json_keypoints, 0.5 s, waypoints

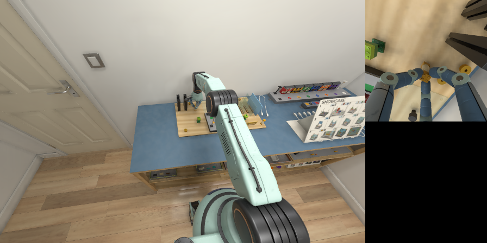R 697 11 69, -1 0 -100, 100 -7 -1, 13, tips 0 -15 146, 13 7 147, -13 7 146. Base. Head -7 53. Camera 42 200 764, 60 -8 -80, -13 -99 0
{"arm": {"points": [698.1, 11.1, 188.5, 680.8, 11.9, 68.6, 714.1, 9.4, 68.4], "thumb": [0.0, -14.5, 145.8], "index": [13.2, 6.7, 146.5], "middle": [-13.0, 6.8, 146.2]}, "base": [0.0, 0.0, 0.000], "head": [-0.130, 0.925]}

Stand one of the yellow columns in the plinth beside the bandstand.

{"arm": {"points": [665.6, -12.7, 294.1, 654.5, -12.4, 174.2, 674.9, -13.6, 174.1], "thumb": [0.0, -3.3, 139.9], "index": [-4.4, -1.6, 136.2], "middle": [3.4, -1.6, 136.2]}, "base": [-0.1, -0.1, 0.000]}
